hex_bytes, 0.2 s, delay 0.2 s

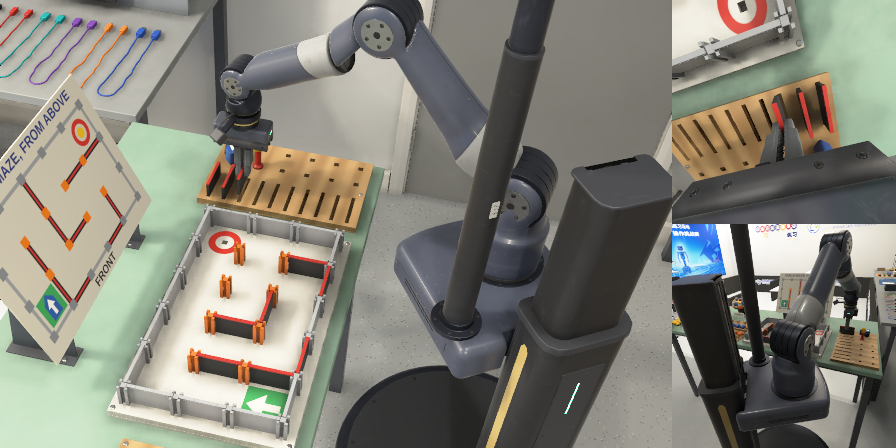R -116 1105 1333, 0 100 0, -98 0 21, 5. Base. Camera 1168, 5 68 73, 100 -7 0

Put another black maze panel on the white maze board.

A2678D74D800800800FF5800800800
